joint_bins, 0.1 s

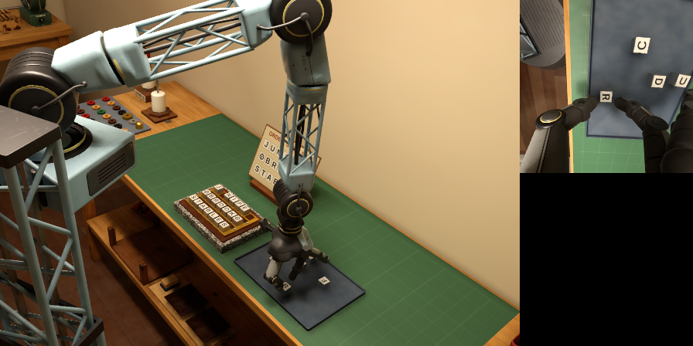R joints 51 67 1 113 -2 -2 -28, 404 -399 61, 4 -1 -100, 93 -36 4, 28, tips 0 -27 176, 30 125 157, 0 24 178, -30 124 157. Torso joints 855. Camera -579 -743 1094, 76 34 -56, 44 -90 5

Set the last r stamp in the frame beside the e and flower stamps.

128 131 128 126 127 127 127 46 128 128 128 128 128 128 128 128 128 128 128 128 128
